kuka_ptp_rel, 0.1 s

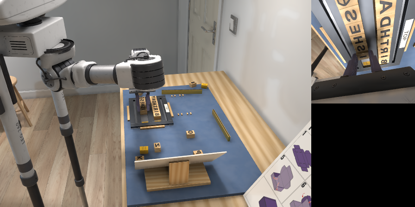R joints 22 101 -97 136 -86 93 6, 492 177 48, 8 -26 -96, 96 29 0, 29. Torso joints 657. Base. Camera 744 -839 677, -16 85 -50, 98 18 -3

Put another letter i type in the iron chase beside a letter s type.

PTP_REL {A1 -0.06, A2 -0.08, A3 -0.18, A4 -0.03, A5 -0.18, A6 -0.07, A7 0.03}
GRIP(23.0)
